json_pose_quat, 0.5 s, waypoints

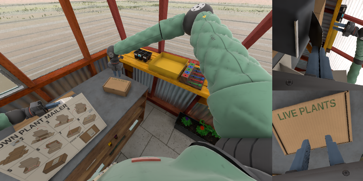R 799 6 979, 0 0 -100, -51 -86 0, 30. L 623 450 930, 39 -90 -17, 7 -16 98, 0. Base. Head -13 47. Camera 141 -11 1479, 66 -15 -74, -22 -98 1
{"right": {"position": [0.799, 0.006, 0.979], "rotation": [0.002, 0.964, -0.264, 0.000], "gripper": 0.030}, "left": {"position": [0.623, 0.450, 0.930], "rotation": [0.629, 0.751, 0.154, 0.130], "gripper": 0.000}, "base": [0.000, 0.000, 0.000], "head": [-0.221, 0.822]}

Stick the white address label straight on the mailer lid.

{"right": {"position": [0.800, 0.006, 0.979]}, "left": {"position": [0.664, 0.365, 0.974], "rotation": [0.652, 0.692, 0.202, 0.235]}, "base": [0.000, 0.000, -0.001]}
